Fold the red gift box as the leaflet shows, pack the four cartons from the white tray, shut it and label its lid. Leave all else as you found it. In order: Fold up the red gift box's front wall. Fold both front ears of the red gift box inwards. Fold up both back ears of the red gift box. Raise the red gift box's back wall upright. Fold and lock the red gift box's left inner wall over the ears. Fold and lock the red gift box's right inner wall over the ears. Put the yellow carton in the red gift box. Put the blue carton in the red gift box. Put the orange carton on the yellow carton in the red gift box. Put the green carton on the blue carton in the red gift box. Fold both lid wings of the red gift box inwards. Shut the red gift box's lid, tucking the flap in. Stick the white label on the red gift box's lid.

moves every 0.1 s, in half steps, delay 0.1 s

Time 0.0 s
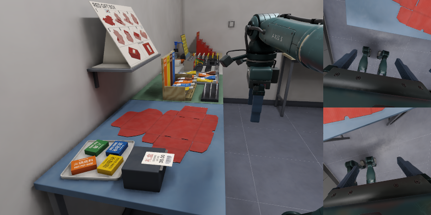C522 R597574456500600500531500595110e663531489 L560559381500600500533500595110e563515307

hold
R500496500 L500496500
R500488500e500488500 L500488500e500488500
R500474500e500474500 L500474500e500474500
R500462500e500462500 L500462500e500462500
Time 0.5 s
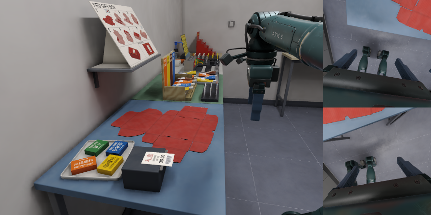C522 R597572456500600500531500595110e663531489 L560557381500600500532500595110e563515307

R500452500e500456500 L500454500e502456501
R500446500e498454499 L500446500e502454501
R500452500e498456499 L500450500e502456501
R500458500e500458500 L500458500e500458500
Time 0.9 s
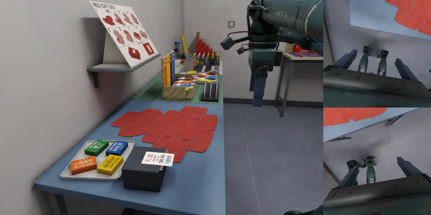C522 R597562456500600500531500595110e663522489 L560546381500600500532500595110e563506307

R500460500e500458500 L500460500e500458500
R500462500e500458500 L500460500e500458500
R500460500e500460500 L500460500e500460500
R500462500e500462500 L500462500e500462500
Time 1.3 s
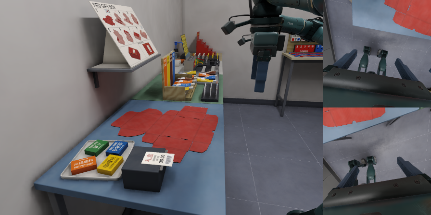C522 R597554456500600500531500595110e663513489 L560538381500600500532500595110e563497307

R500462500e500462500 L500464500e500462500
R500462500e500462500 L500462500e500462500
R500460500e500462500 L500460500e500462500
R500462500e500462500 L500460500e500462500
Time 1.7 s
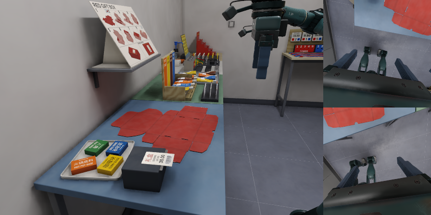C522 R597545456500600500531500595110e663505489 L560530381500600500532500595110e563489307

R500464500e500462500 L500464500e498462499
R500460500e500460500 L500460500e500460500
R500462500e500460500 L500462500e500460500
R500466500e500462500 L500466500e498462499
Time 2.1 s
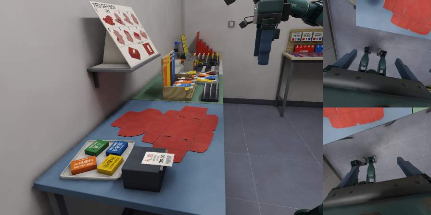C522 R597537456500600500531500595110e663497489 L560521381500600500532500595110e563480307

R500474500e502464501 L500474500e497466498
R500486500 L500486500e498478499
L500496500
hold
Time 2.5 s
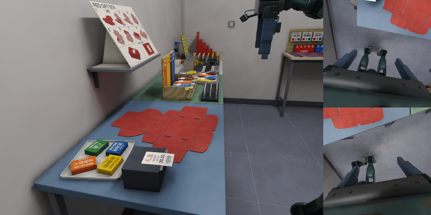C522 R597533456500600500531500595110e663489489 L560517381500600500532500595110e563473307

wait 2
R500498500
R498498499
R497500493497502501500
R497504483490506500500
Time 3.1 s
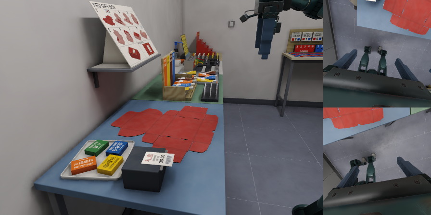C522 R597533456500600500531500595110e663490489 L560517381500600500532500595110e563474307

R496508471483510500500
R492510458478514500500
R490510447471520500500
R489508434465526498500
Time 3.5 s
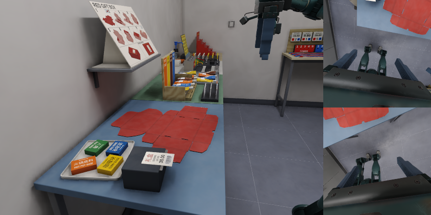C522 R596534450500599489538510592110e662491489 L560517381500600500532500595110e563474307

R488504426457530495500
R484498417452536492500
R480488412447542486500e493508503
R478478408441548479500e493510503
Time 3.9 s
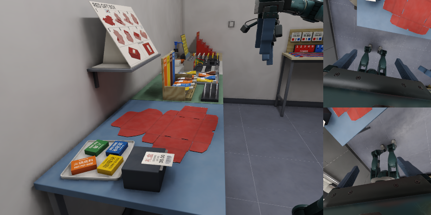C522 R593535435498592461557533575110e661493490 L560517381500600500532500595110e563474307

R473468409434556472500e493516503
R465458413430562464500e493518503
R455448424427566455500
R444442437423568443500
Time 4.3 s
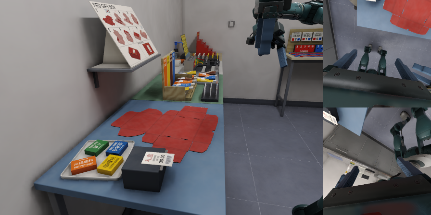C522 R587529416491567427586542528110e659496491 L560517381500600500532500595110e563473307

R430442457420572433500
R417446480415574425500
R409458506412576416500
R402474530411576410500
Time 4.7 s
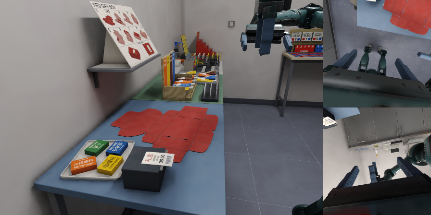C522 R573517406470528409594495467110e657500491 L560517381500600500532500595110e563473307

R398492549411574407500
R401508563412572409500
R408518571416570414500
R421522577419568420500
